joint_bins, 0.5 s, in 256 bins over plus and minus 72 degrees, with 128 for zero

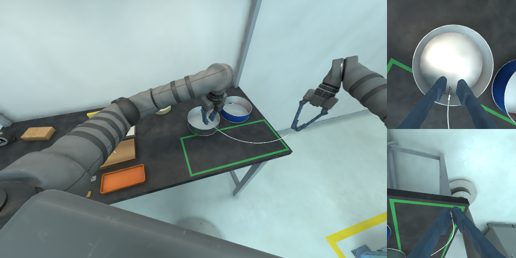R joints 83 36 -82 50 -129 132 6, 603 -333 78, -32 19 -93, -61 -79 5, 3. L joints 67 17 -66 92 109 -137 -15, 566 60 68, 16 9 -98, 76 -65 6, 20. Camera 94 18 562, 62 15 -77, 24 -97 0

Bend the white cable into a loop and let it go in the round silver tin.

128 128 128 128 128 128 128 0 126 128 122 140 112 128 139 41
